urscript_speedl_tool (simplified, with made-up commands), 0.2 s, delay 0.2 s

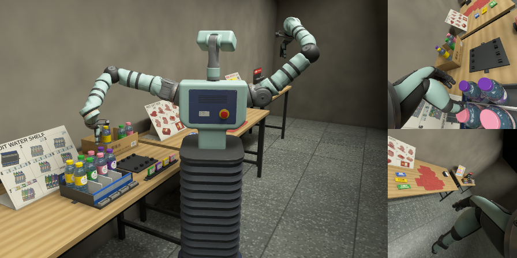R 530 147 1915, 0 100 0, 7 0 100, 81, tips 13 -10 103, 18 89 104, 3 90 105. L -489 544 1513, 0 100 -1, 20 -1 -98, 44, tips 13 -11 104, 18 -67 106, 3 -68 105. Base. Camera 759, 0 30 95, 100 0 0

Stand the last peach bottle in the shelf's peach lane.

right: speedl(in_tool([0.000, 0.000, 0.000, 0.00, 0.00, 0.00]), a=5)
right: rq_move(0)
right: set_thumb([0.000, 0.000, 0.000])
right: set_index([0.000, 0.000, 0.000])
right: set_middle([0.000, 0.000, 0.000])
left: speedl(in_tool([0.086, -0.226, 0.003, 0.00, 0.00, -0.24]), a=5)
left: rq_move(114)
left: set_thumb([0.000, 0.000, 0.000])
left: set_index([0.000, 0.000, 0.000])
left: set_middle([0.000, 0.000, 0.000])
set_base([0.000, 0.000, 0.00])
